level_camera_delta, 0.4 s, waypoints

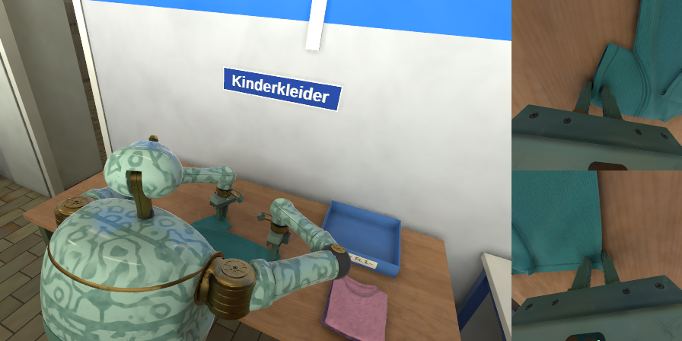R 128 851 809, -4 99 -9, 41 10 90, 21. L -99 851 1017, -7 99 -8, -70 -11 -71, 20. Base. Camera 1665, 3 51 86, 100 -6 0

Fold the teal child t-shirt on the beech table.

R499501498499500500486 L498501498500500501487 B500500500
